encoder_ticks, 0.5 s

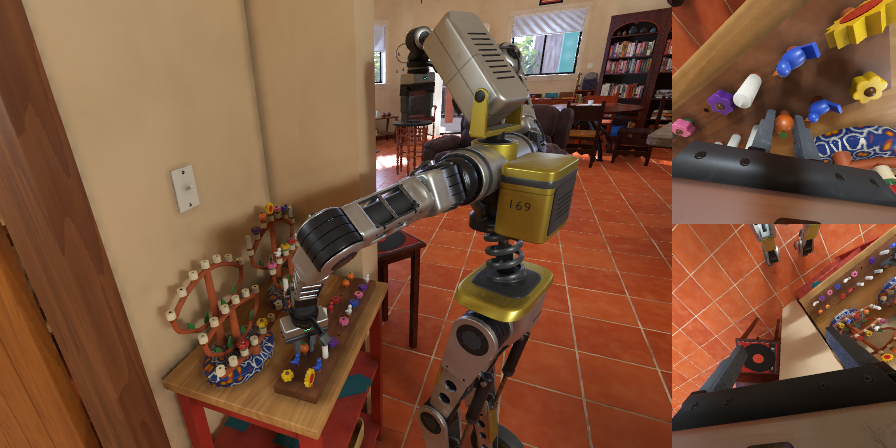R joints 151 27 -108 93 -36 101 -118, 327 -97 1329, 0 0 -100, 0 100 0, 110. L joints 68 90 -118 108 67 -29 10, 295 432 799, 24 -9 -97, 33 94 0, 25. Torso joints 476. Base. Camera -334 864 1456, 68 -62 -38, -69 -72 -6
3770,2354,819,3104,1637,3196,709,110,2821,3073,711,3276,2807,1722,2160,25,476,0,0,2048

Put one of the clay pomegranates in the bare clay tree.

3770,2353,819,3104,1637,3196,709,110,2847,3131,758,3315,2871,1654,2086,22,476,0,0,2048
